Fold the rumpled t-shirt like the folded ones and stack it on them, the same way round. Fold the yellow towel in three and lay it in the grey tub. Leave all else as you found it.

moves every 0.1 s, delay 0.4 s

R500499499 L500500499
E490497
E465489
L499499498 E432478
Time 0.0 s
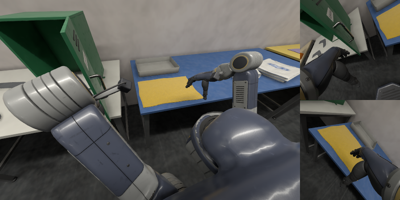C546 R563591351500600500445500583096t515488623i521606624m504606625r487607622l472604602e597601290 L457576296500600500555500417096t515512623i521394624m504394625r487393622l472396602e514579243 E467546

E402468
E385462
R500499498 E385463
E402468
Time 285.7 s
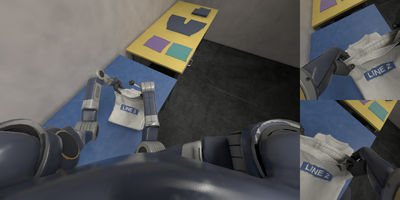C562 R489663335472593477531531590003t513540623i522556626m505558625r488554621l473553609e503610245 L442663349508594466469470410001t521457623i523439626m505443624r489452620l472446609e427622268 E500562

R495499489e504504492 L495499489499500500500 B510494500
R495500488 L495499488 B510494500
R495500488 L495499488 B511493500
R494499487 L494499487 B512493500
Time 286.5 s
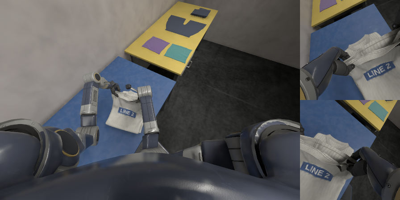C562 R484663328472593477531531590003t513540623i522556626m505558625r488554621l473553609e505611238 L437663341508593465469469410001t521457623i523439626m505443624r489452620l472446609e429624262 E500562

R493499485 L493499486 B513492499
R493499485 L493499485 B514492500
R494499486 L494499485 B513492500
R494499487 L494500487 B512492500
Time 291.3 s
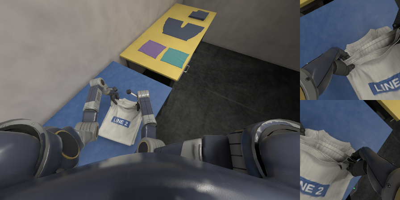C562 R477684323466584458527552581002t513540624i522556626m505558625r488554621l473553609e503610248 L430685337502584446473449419001t521457623i523440626m505443624r489452620l472446609e427622268 E500562

R502504503 L502504502
R502505504501500499500 L503505504
R502505503 L502505504
R503505503 L502504504501500500500
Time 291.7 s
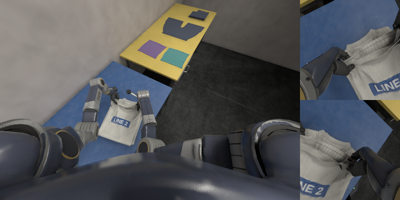C562 R477685323466584458527552581003t513540624i522556626m505558625r488554621l473553609e503610248 L430685337502584446473449419001t521457623i523440626m505443624r489452620l472446609e427622268 E500562

R503504503501501500500 L502504503
R503504503e494493506 L502504503
R502503502e487486508 L502503503
Re490489506 L502502502
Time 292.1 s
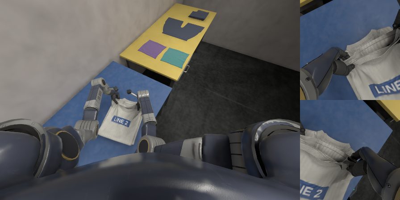C562 R478687326466585459528551582003t513540624i522556626m505558625r488554621l473553609e504610250 L431687339502584447472449418001t521457623i523440626m505443624r489452620l472446609e427621270 E500562

R501500499
R501500499
hold
hold
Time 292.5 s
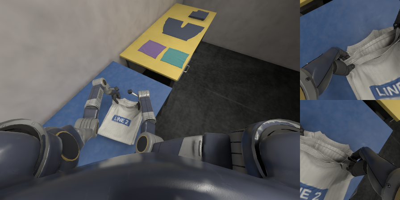C562 R478689327466585460528550582003t513540624i522556626m505558625r488554621l473553609e500606252 L431689341502585447472449418001t521457623i523440626m505443624r489452620l472446609e427620272 E500562

hold
R501499499
hold
R501499498t507538478i498478489m500488494 L501499498t501466480i497525489m499510496r499500500l500499500
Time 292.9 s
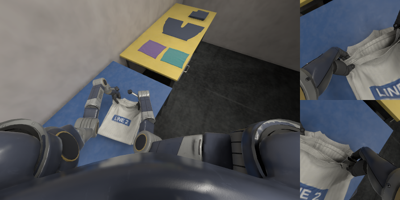C562 R478689327466585460528550582003t513540624i522556626m505558625r488554621l473553609e500606252 L432689341502585447472449418001t521457623i523440626m505443624r489452620l472446609e427620272 E500562

R501498497t505524490i498486494m499492497r500500499l499503500 L500498497t498480491i498517494m499506498r499496501l500497500
R500498497t502502499i500499499m499500500r500506501l500506500 L500497496t495502500i499504499m499499501r499490501l500494500
R500498497t502494501i501504500m499503500r500507501l498509500 L500497496501500500500t495509501i499500499m500497501r500490501l500494500
R500498497500499500500t503490501i501507500m500506500r500509501l500510500 L500498496t495513501i499497499m500493501r500490500l500493500
R500498496t502490501i500507500m500506500l500508500 L500498496t496512501i499496499m501494500r500493501l500493500
R500498496t501492500i500506500m500506500r500506500l501507500 L500497497t498510500i500494500m500493500r500492500l500492500
R500498497t500496500 L500498497t500504500m500497500
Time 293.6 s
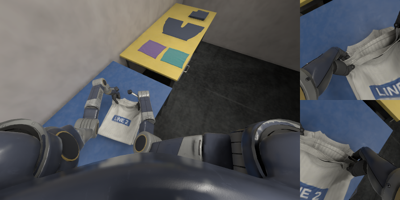C562 R478689326466585460528550582005t513538624i521558626m504558626r488557621l473557609e500606251 L431689340502585447473450418004t519460623i522440626m504442625r487445621l472442609e427621270 E500562

R500498497t500496500i500504500m500505500r500505500l500506500 L500498496t501503500i500495500m500495500r500494500l500494500
R500498497 L500497496m500497500
R501498497 L501498497
R501499498 L501499498t500501500
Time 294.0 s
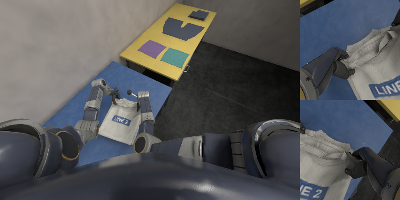C562 R478688325467585459528550582023t515527625i521566626m504565625r488566621l473567609e500606250 L431688339502585448472450418024t514474624i521435625m504434625r488435621l472433609e427621269 E500562

hold
hold
L501499499
hold
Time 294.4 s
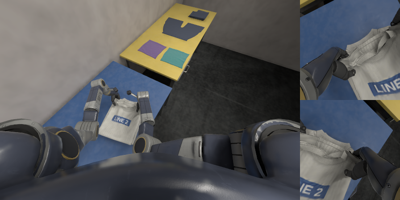C562 R478688324467585459528550582030t515525625i521569626m504570625r488570622l473572609e500606249 L431688338502585448472450418030t515475624i521431625m504431625r488431622l472428609e427622268 E500562

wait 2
R501499500502500500500t500497500i500503500m500502500r500503500l500502500 L502499500502500500500t500503500i500497500m500497500r500497500l500497500
R502499501504500499500 L502499500504500499500t500504500i500496500m500496500r500495500l500496500
R502499501505500499500t500495500i500505500m500504500r500505500l500505500 L502499500504500498500t500505500i500495500m500495500r500495500l500495500
R502499501505500499500t500497500i500502500r500502500l500503500 L502498501504500498500r500496500
R502499501504500499500t500495500i500504500m500505500r500504500l500505500 L502499501505500499500t500504500i500496500m500496500r500496500l500496500
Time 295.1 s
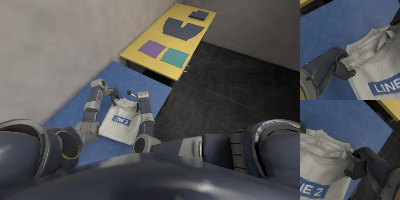C562 R478688325467586460528549583031t515524625i521570626m504570625r488570622l473572609e500606249 L431688338502586448472451417031t515476624i521430625m504430625r488430622l472428609e428622267 E500562

R502499501504500499500t500497500i500502500m500503500r500502500l500502500 L502499501505500499500t500504500i500497500m500497500l500497500
R502499501505500498500t500495500i500505500m500505500r500505500l500505500 L502499501504500499500t500505500i500496500m500496500r500496500l500496500
R502499501505500498500t500498500i500503500m500502500r500503500l500502500 L502499501504500498500m500497500l500497500
R502499501504500499500t500495500i500505500m500505500r500506500l500505500 L502499500504500498500t500504500i500495500m500495500r500496500l500495500
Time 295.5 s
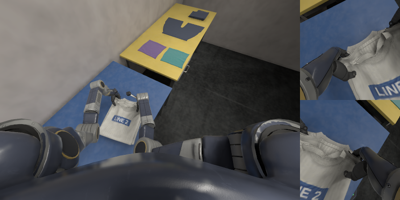C562 R478688326468589467528542586042t515519625i521575626m504575625r488575622l473578609e501607246 L431688339505589455471458414043t515482624i521424625m504424626r487423622l472422609e429623265 E500562

R502500501504500499500t500497500i500503500m500502500r500503500l500502500 L502499501504500499500t500503500i500497500m500497500r500497500
R502500501504500499500t500494500i500506500m500506500r500506500l500504500 L502499501504500499500t500505500i500495500m500495500r500495500l501496500
R502499501504500499500t500497500i500503500m500503500r500502500 L502499501504500499500i500497500m500497500
R502499501503500499500t500494500i500506500m500506500r500506500l500504500 L502499501504500499500t500506500i500495500m500495500r500495500l500496500
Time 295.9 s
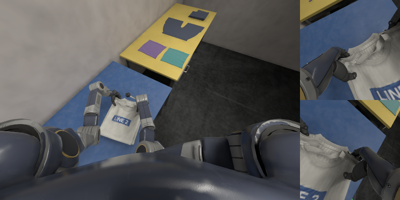C562 R479687327471592472529536589049t515515625i521579626m504579626r488580622l473581609e502608244 L432688340507591460470464412051t515486624i521421625m504420626r487420622l472418609e430624262 E500562

R501499501503500499500t500496500i500503500m500503500r500503500l500504500 L502498502503500499500t500503500i500497500m500497500r500497500
R501499501504500499500t500494500i500506500m500506500r500506500l500506499 L502498501503500499500t500505500i500495500m500495500r500495500l500496499
R502499502504500499500 L502499501504500499500r500497500
R502499502503501499500t500494500i500505500m500506500r500506500l500505498 L503499501504500499500t500506500i500494500m500494500r500494500l500495498
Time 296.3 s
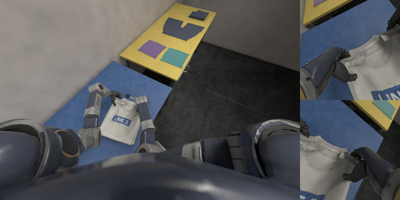C562 R479688329472594478530530591062t515509625i521585626m504585626r488586622l473587609e503609242 L432688342508594466470470410062t515492624i521415625m504415626r487414622l472411609e431625261 E500562

R502499501503500499500t500495500i500504500m500505500r500505500 L503499501503500499500t500503500i500497500m500497500r500497500l500497499
R502499501504500499500t500494500i500505500m500505500r500505500l500504498 L502499501503500499500t500506500i500495500m500495500r500494500l500494498
R502499501504500499500 L502499501503500499500
R501499501 L502499501502500499500i500497500r500497500
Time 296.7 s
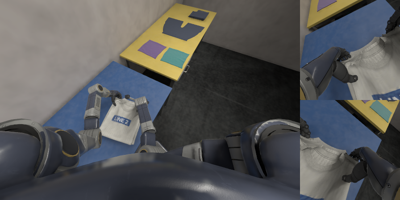C562 R479688330474595483531525592072t515504625i521590626m504590626r488591622l473592608e504610241 L433688343510595471469475408071t515496624i521410625m504410626r487410622l473409609e431626259 E500562

Rl500500501 L501499500
Rl500499501
Rl499500500
Rl500501500
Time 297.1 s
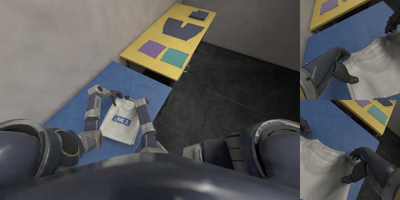C562 R480688331475596487531521593082t515498625i522595626m503595626r487596622l473596606e505611239 L434688344511596474469479407082t515502624i521405625m504405626r487404622l473405607e432626258 E500562

hold
R501496498t500501500 L501496498501500500500t500499500
R501480498503500499500t500506501i499498500m501498500r500495500l500496502 L501480498504500499500
R501462498506500497500t500501500i499499500m501499500r500499500l500499500 L501462498506500498500i500501500r500501500l499499500
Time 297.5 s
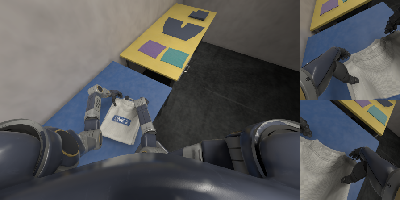C562 R480688331475596487531521593082t515498625i522595626m503595626r487596622l473595607e505611239 L434687344512596474469479407082t515502624i521405625m504405626r487404622l473405607e432626258 E500562

R500455497507500497500t501509501i500496501m500497500r500496500l500496502 L500454497507500498500
R503457496507500497500t500499499i500499500m500499500r500501500l500501500 L503457497507500498500r500502500l500501500
R517473494504498497500t500505500i500497500m500498500 L512472502504498500500t501493501i500504501m500502500l500501500
R532490491501496497500t501517500i500491500m500494500r500500499l499500500 L523487507500496502500t500497500i500503500m500503500r500502500
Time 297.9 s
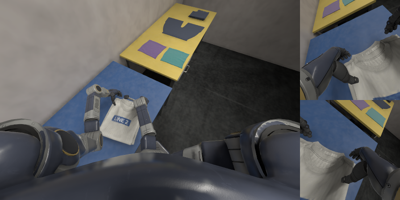C562 R480679331477597491531516594078t515501625i521594626m504594626r488593622l473594607e504610235 L434679344513597480468485406081t515501624i521405625m504405626r487404622l473405607e433627255 E500562

R539497490500496497500t500499500i500502500m500499500r500499500l500499500e521514487 L528493510499496503500t501488501i500507501r500502500l500500501e498499505
R540497489500495497500t500509500i500496500m500496500r500498500 L528493510499496503500t500500499i500501500m500503500r500503500l500502501
R539496487500495497500t499490499i500503499m500501500l500501500 L527493508499496503500t500491500i500504500m500503500r500502500
R537496487500495497500t500495499m500499500r500498500l499501500 L527493508500496503500t500503499i500499499r500502500
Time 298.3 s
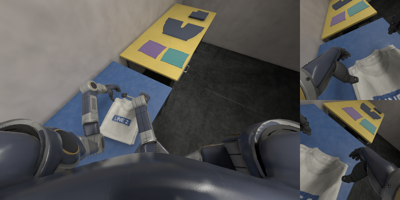C562 R487667329482598497529508595068t515508625i521589626m504591626r488593622l473593608e506610228 L439666346514598486471490405075t515497625i521408626m504407626r487406622l472406607e436627254 E500562

R537496487499495497500i500502499 L527493508500496504500t500495500i500502500m500502500l500499500
R538496488499496497500t500497500i500501500r500497500l500499500 L527493508499496504500t500503500i500499500m500502500r500502500l499499500
R538496489500496497500t500507500i500496500m500497499r500498500 L527493509499496503500r500502500
R536496490500495497500t500501500i500498500m500499500 L525493508500497503500
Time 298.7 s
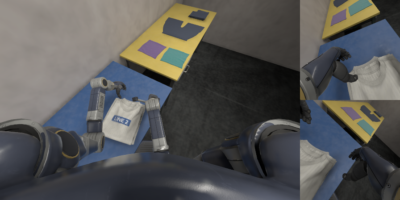C562 R506665323487599496521506597069t515505625i521590625m504589626r488591621l473592608e517616222 L451663351509599485479488403066t515492625i521412625m504410626r487409622l473410609e435627257 E500562

R522498493t500510500i500494500m500497500e515506497 L516496504500498502500
R507499496t500497499i500501500m500501500e516507501
R501499498500500499500t500498500i501500500m500499500r500499500l500499501e518508503 Lm500501500r500501500
R510499496500499498500i500501500e514505500 L506498501500499500500t500498500i500501500l501501500
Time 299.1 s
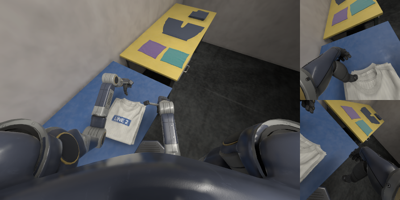C562 R520663319491599496515506599064t515508625i521587625m504587625r488589621l473591608e525620218 L461661354505599484484485402067t515494625i521412626m504412626r487411622l472409609e435625264 E500562

R526498492500497498500t500501500l500498501 L518495505500497502500t500487499i500506500m500504499r500503500l501502500
R536496489500496497500t500505500i500498500r500498500l500498500 L526493508500496504500t500497500i500501500m500501500r500502500l500502500
R539496488500495497500t501515499i500493500m500497500r500497500l500497500 L529493509499496504500t501484498i500509499m500506499r500503500l500502500
R538496487499495497500t500503500i500498500m500498500 L528493509499496503500t500505500i500501500m500501500
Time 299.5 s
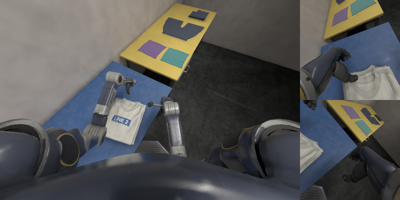C562 R526663318493600495514506599065t515506625i521587625m504587625r488588621l473590609e532622217 L465660356505599484487485402066t515493625i521412626m504413626r487412622l473410609e436625265 E500562

R537496487499496497500t501512499i500492500m500494500r500497500l499498500e505500496 L527493508500496503500t500504500i500502500m500502500r500503500l500502500
R534496490500495497500t499494500i500501500m500498500e508502500 L527494498500495502500l500502500
R530496494500493498500t500496500i500499500m500498500r500497500l500497500 L529497483500493501500t500501500r500501500
R528496496500492500500l500498500 L531499474500491500500t500496500i500501500r500502500l500502500
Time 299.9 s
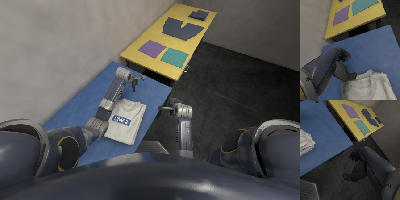C562 R542661313498600495507505600053t515516624i521583625m504584625r488585621l473587609e531621214 L476657360500599483494483402052t515484624i521418625m504417625r488415622l473413609e437621274 E500562

R527495496500493500500t500499500i500499500m500499500r500499500l500499500 L531500472500491500500t500488499i500505500m500502500r500503500l500503500
R527495497500493500500t500504500i500498500r500498500l500499500 L531500472500491500500t500494500i500503500
R527495497500492500500t500512499i500494500m500497500r500497500l500497500 L531500472500491500500t501482497i500511499m500507499r500503500l500503500
R527495497499492500500t500506500i500497500m500498500r500497500 L531500472500492500500t500501500i500502500m500501500e511500501
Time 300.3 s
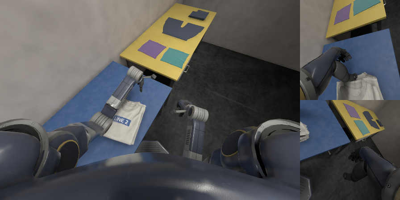C562 R554660311500600495497505600054t515513624i521581625m504582625r488583621l473584609e535622215 L488656354500599483504483402056t515488624i521418626m504417625r488417622l473415609e443621276 E500562

R526496497499493500500t501517497i500490499m500493499r500496500l500497500 L531500472500492500500t500505500m500501500r500501500
R526496497500493500500t500496500i500500499m500497500 L530499473500491500500m500501500r500502500l500502500
R526495496500492500500i500501500 L530500472500491500500i500499500m500502500
R521496501500493499500 L526500469500493499500l500501500
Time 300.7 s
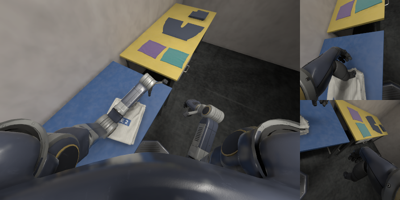C562 R568657310501600495484506599042t515521624i521577626m504579625r488580622l473581609e538625222 L504656341503599484519483403038t516476623i521425625m504421625r488421622l473419609e448622275 E500562

R511498508499495499500 L518499466502495498500t500500501
R505499512499496500500 L512499464503496497500
R503499514499496500500 L510500463504497497500
R503499514499496499500 L511500463504497498500
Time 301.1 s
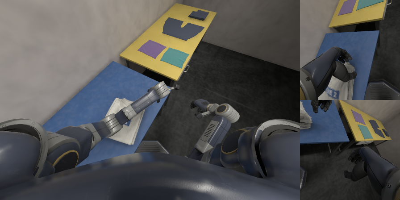C562 R578656311502600495474506596044t515517624i521576625m504576625r488577622l473580609e543628231 L516656328506599485530484406046t515483624i521423625m504423625r488422622l473421609e454622275 E500562

R504499514499495499500 L512500463503497498500
R505500514499495500500 L512500463503497498500
R505500513499496500500 L512500463504497498500
R503499509500497499500 L508500473
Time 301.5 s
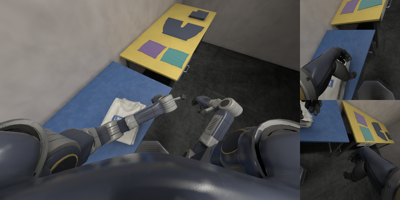C562 R580656316502600493468507595045t515517624i521577625m504576625r488577622l473580609e550630237 L521656314509599491534488407045t515483625i521423625m504423625r488422622l473421609e455625267 E500562

L502500488501499499500
R498499500
R498499499500500500500
hold
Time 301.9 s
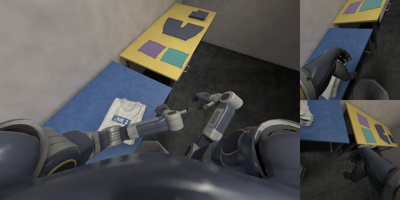C562 R582656322503600492462509592045t515517624i521577625m504576625r488577622l473580609e555630243 L526656300512599497538492408045t515483625i521423625m504423625r488422622l473421609e456626263 E500562

hold
hold
R499499499
R497499499 L498500498
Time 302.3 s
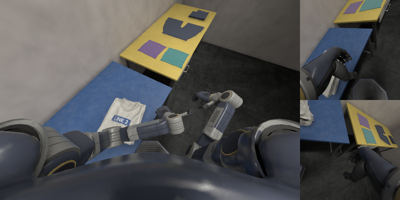C562 R582656322503600492462509592045t515517624i521577625m504576625r488577622l473580609e555630244 L526656300513599497538492408045t515483625i521423625m504423625r488422622l473421609e456626263 E500562

hold
hold
L499499499
hold
hold
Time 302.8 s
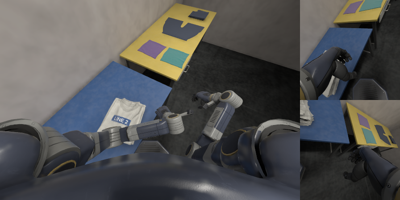C562 R581656322503600492462509592045t515517624i521577625m504576625r488577622l473580609e555630243 L526657299513599497538492408045t515483625i521423625m504423625r488422622l473421609e456627263 E500562

B499502505
B497504513
B494507522
B491510531
L497499498500500500500 B489513539
B488515546
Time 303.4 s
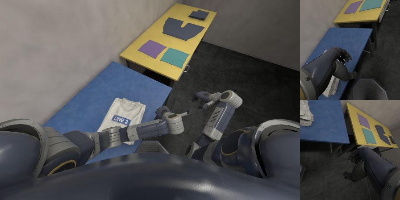C562 R581656322503600492462509592045t515517624i521577625m504576625r488577622l473580609e554630243 L526657299513599497538492408045t515483625i521423625m504423625r488422622l473421609e455627262 E500562

B486518553
B484519559
B482521565
B481522570
